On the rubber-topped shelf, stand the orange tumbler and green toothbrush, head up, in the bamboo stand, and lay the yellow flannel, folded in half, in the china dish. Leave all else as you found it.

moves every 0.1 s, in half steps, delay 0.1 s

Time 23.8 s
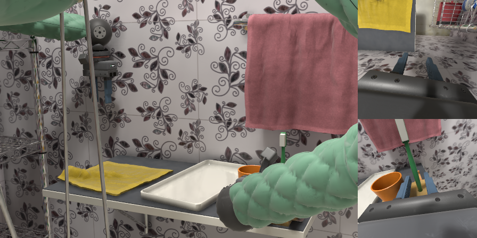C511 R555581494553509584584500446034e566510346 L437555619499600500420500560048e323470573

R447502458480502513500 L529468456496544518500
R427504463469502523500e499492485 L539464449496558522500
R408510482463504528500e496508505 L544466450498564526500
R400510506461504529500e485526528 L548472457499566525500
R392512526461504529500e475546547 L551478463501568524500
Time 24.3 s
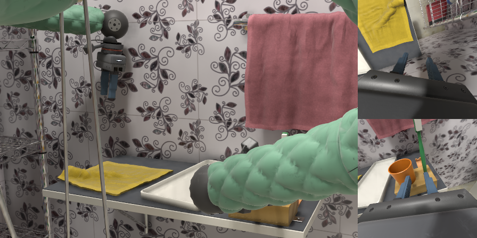C511 R538583486551537577583502444034e564511344 L446548608481598501456490589048e337471579

R395510536463502528500e472552564 L550484470504568521500
R392512544465502529500e468558577 L552494471505570518500
R395508549467502528500e464558588 L553500473506570515500
R400508551469502527500e461556594 L554508474505570511500
R401506557471500526500e456554603 L557516475504572507500
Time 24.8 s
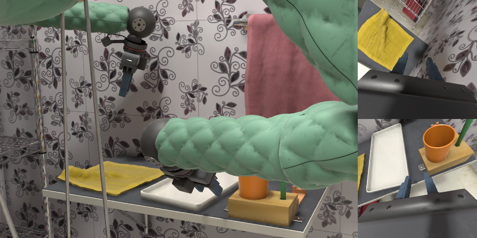C511 R511586497539571559581504441034e554525363 L460546601472594521519484597048e352471584

R403506561470500524500e454550607 L557524475503572505500
R404504563470498524500e447548612 L557534475501572502500
R405502564473498525500e446542613 L553542473496572502500
R408504565473498525500e442536611 L552548471494572501500
R409502567472496524500e439530614 L549554468491572500500
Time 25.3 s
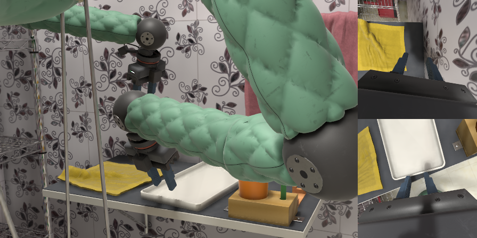C511 R483588516519591536580507440034e540537390 L476557594489593535579487560048e360472586

R408502565472496524500e435526614 L545560466487574502500
R411502564473496523500e435520610 L541562466485572506500
R416500559475494522500e434514604 L537566463484572508500
R434498547481496516500e446506584 L530568462483572511500
R453500531486498512500 L525568460482572514500
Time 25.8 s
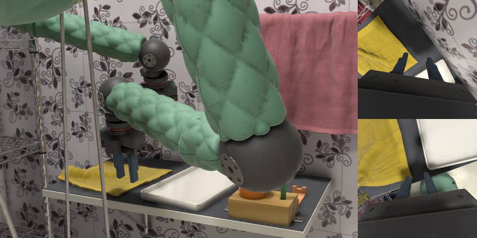C511 R462589531501599515581508442034e524542415 L485573586503597525600495506048e368474586

R478498514 L520562460484570517500
R495498503 L515558463487564518500
R501496497 L509544473490552516500
L503530480495538512500
L501514488497520508500
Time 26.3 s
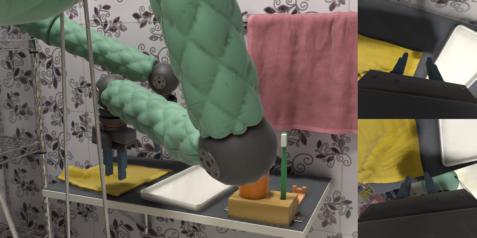C511 R458589534497599511581509442034e521542418 L489588578499599512588507453048e379475586

L499504494
L499496498500500500500
hold
hold
hold
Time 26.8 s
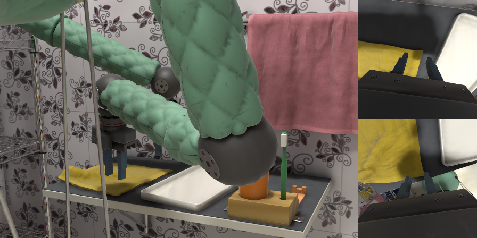C511 R458589535497599511581509442034e521542419 L489589577498599511585508448048e380476586

L501496497
R503496496 L502494495
hold
hold
hold
R495512496500496500514 L496512502
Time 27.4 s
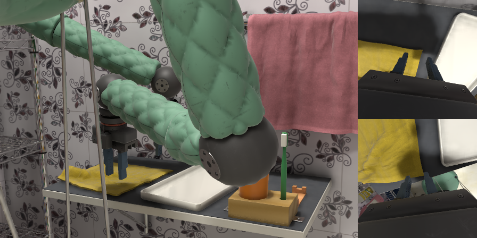C511 R458589534497599511581509442034e521542418 L489589577497599512585508448048e380476586

R494528492498494501500 L494526505500498500500e513510495
R494538492 L495536503
R497538495 L498538501500498500500
R498534496 L498538496
R501530497 L498528496
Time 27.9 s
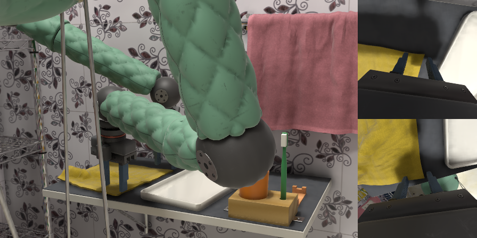C511 R457598534497599510582508444048e520543417 L488598578497599511586508449048e382479584

R499516498 L501514497
hold
hold
hold
R500500496501500502460 L501500497500500500460
R500500496501500502460 L501500497500500500460
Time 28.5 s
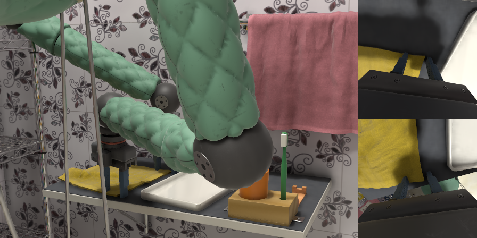C511 R457600534497599510582508444047e520543417 L488600578497599511586508449048e382480584

R498500496500500500460 L499500498502500499460
R499500498502500499462 L499498498503500501490
L500498496500500500494
hold
hold
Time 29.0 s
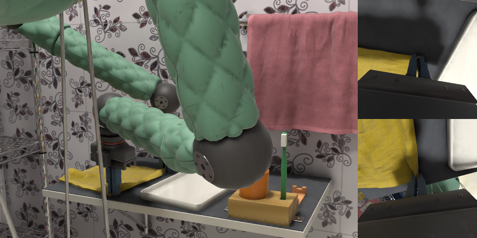C511 R457600534497599511582509444004e519543417 L488600578497599512586508449005e382480584

hold
hold
hold
L501500497500500500490
hold
hold
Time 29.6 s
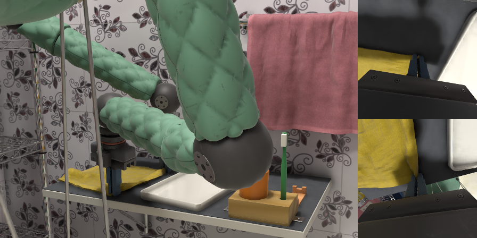C511 R457600534496599511582509444004e520543417 L488600578497599511585509449004e383480584

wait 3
R506478495 L504476494501498497500
R508452494498500501500e516494510 L507450492502498495500
R510420493499498503500e524490512 L509420491503500492500
R512400492501498502500e524488512 L509400491503500492500
R517388489501500502500e526488511 L512388489503498489500
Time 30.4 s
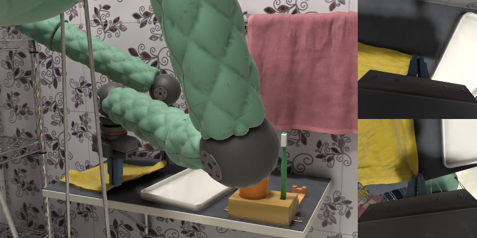C511 R459589533495599511583510445004e524541417 L490589577501599513586506449004e377474587

R522390486501500502500 L522388486502498486500
R537396484500498504500 L535394484503498485500
R551400481500498504500 L549400482504498482500
R569412476500498504500 L564412476504500482500
R578426473 L574426473504500482500
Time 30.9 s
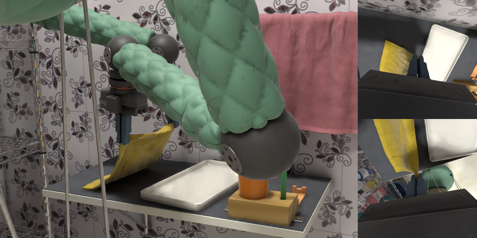C511 R470560529492599511583513446004e533538416 L500560573515597516587495450004e375466590

R588440470502498504500e566474475 L586436470505500484500e555496503
R595448470 L594446468503500485500e568500501
R598454468500500504500 L596454469504500487500
R601456469 L598458468503500487500
R595464467 L595464467502500490500
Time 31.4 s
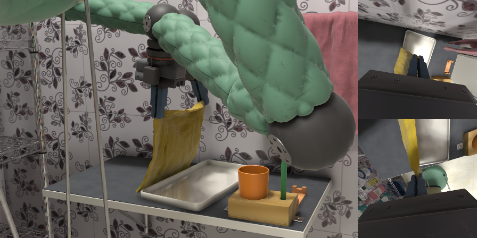C511 R494547521489599512583516446004e550531405 L524547566527594520585486450004e391466590

R593476466 L593472466501500493500
R581500465 L581496465
R561524471501498502500 L562522468501500497500
R527544486 L526544485
R490552507 L491552509
